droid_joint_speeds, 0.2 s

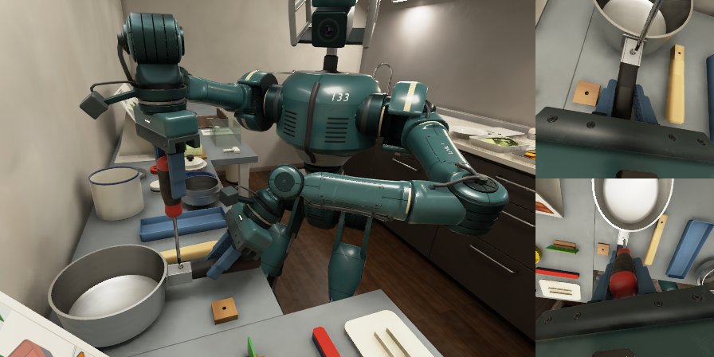R joints 102 12 -81 58 95 -107 -113, 555 -79 1079, -1 0 -100, -33 -94 0, 29. L joints 76 26 -86 103 -129 57 42, 517 -38 908, 49 -46 -74, -68 -73 1, 27. Torso joints 357. Base. Camera 859 244 1280, -82 -41 -40, -47 88 3

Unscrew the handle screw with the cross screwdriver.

[-0.01, 0.02, 0.01, 0.08, -0.02, 0.01, -0.11, 0.99, 0.00, 0.00, 0.00, 0.00, 0.00, 0.00, 0.00, 1.00, 0.000, 0.000, 0.000, 0.00]
